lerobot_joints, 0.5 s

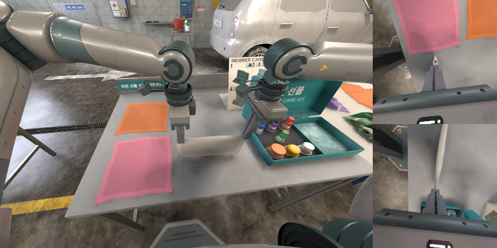R joints 114 58 -94 137 -70 92 -9, 404 -266 998, 0 0 -100, 100 -4 0, 3. L joints 113 14 -93 120 110 -81 12, 414 -25 998, 0 0 -100, 100 -4 0, 3. Torso joints 622. Base. Head -7 45. Camera 136 -12 1350, 70 -8 -71, -12 -99 0
{"right_j1.pos": 113.7, "right_j2.pos": 58.3, "right_j3.pos": -94.3, "right_j4.pos": 137.0, "right_j5.pos": -70.2, "right_j6.pos": 91.9, "right_j7.pos": -9.3, "right_grip.pos": 3, "left_j1.pos": 112.6, "left_j2.pos": 13.6, "left_j3.pos": -93.2, "left_j4.pos": 120.2, "left_j5.pos": 109.9, "left_j6.pos": -81.0, "left_j7.pos": 12.0, "left_grip.pos": 3, "t1.pos": 622.5, "forward.pos": 0.0, "left.pos": 0.0, "turn_left.pos": 0.0, "pan.pos": -6.9, "tilt.pos": 44.7}

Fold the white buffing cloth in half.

{"right_j1.pos": 112.3, "right_j2.pos": 57.2, "right_j3.pos": -95.1, "right_j4.pos": 135.7, "right_j5.pos": -71.3, "right_j6.pos": 91.7, "right_j7.pos": -9.8, "right_grip.pos": 3, "left_j1.pos": 111.2, "left_j2.pos": 13.9, "left_j3.pos": -94.0, "left_j4.pos": 118.9, "left_j5.pos": 109.5, "left_j6.pos": -81.2, "left_j7.pos": 10.3, "left_grip.pos": 3, "t1.pos": 622.4, "forward.pos": 0.0, "left.pos": 0.0, "turn_left.pos": 0.0, "pan.pos": -6.9, "tilt.pos": 44.7}
